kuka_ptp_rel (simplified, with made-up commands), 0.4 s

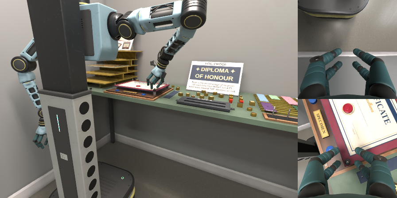R joints 33 102 -64 137 -90 37 -124, 322 -258 877, 20 42 -88, 90 -43 0, 35, tips 18 -26 131, 19 25 131, -19 26 132, -19 -25 131. L joints -32 44 -47 69 24 -24 38, -40 358 484, -19 0 -98, -98 0 19, 25, tips 18 21 131, 19 -21 131, -19 -21 131, -19 21 131. Torso joints 700. Base. Camera -582 -608 1074, 88 37 -29, 39 -92 2

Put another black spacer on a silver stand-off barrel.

R: PTP_REL {A1 1.95, A2 2.57, A3 2.18, A4 1.75, A5 4.31, A6 2.13, A7 -0.93}
R: GRIP(34.4)
R: SET_middle({middle_x 0.0, middle_y -0.8, middle_z -1.0})
L: PTP_REL {A1 -0.03, A2 0.02, A3 0.03, A4 0.08, A5 -0.03, A6 -0.07, A7 0.04}
L: GRIP(25.5)
